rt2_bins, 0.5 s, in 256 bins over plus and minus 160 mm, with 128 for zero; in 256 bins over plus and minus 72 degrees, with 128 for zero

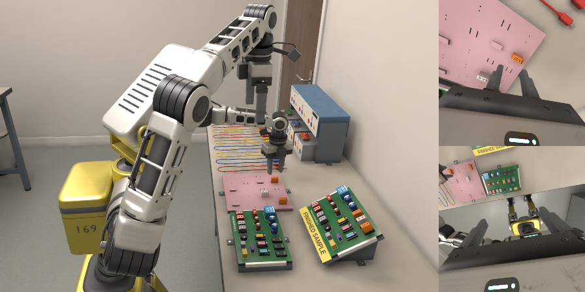R 337 52 476, 0 0 -100, 0 -100 0, 110. L 519 412 71, 0 0 -100, 97 23 0, 37. Base. Camera 149 -753 793, 11 88 -46, 99 -12 1

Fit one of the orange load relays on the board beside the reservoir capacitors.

0 128 128 128 128 128 128 0 132 141 112 127 128 106 169 128 128 128
